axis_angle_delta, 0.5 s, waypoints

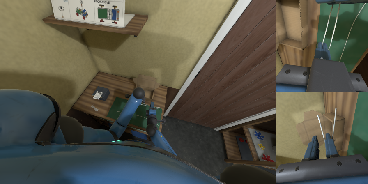R 456 -15 138, 95 10 -30, -30 -4 -95, 21. L 460 94 132, 25 3 -97, -96 9 -25, 1. Base. Head 14 56. Camera 100 17 825, 54 14 -83, 24 -97 0

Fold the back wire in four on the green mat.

right position: -2.7 -0.3 -0.5; rotation: -0.94 -0.11 -0.32 0.1; gripper: 7.8
left position: 0.0 0.0 0.0; rotation: -0.25 -0.06 0.97 8.6; gripper: 0.0
base: 0.0 0.0 0.0
